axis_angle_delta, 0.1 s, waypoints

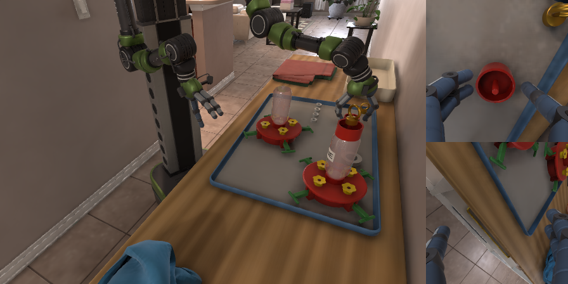R 492 -149 88, 64 11 -76, 77 -4 64, 126, tips 0 -75 146, 12 74 147, -12 74 147. L 724 319 35, 0 0 -100, 73 69 0, 65, tips 0 42 146, 12 -40 147, -12 -40 147. Base. Camera 1126 -529 510, -70 43 -57, 55 83 -5

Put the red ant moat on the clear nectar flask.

right position: 0.0 0.0 0.0; rotation: -0.05 0.81 0.58 0.3; index: 0.0 0.0 0.0; middle: 0.0 0.0 0.0
left position: -0.1 0.0 -0.6; rotation: -0.19 -0.64 0.75 0.7; gripper: 4.9; thumb: 0.0 -0.9 0.0; index: 0.0 0.8 0.0; middle: 0.0 0.8 0.0
base: 0.0 -0.1 0.0
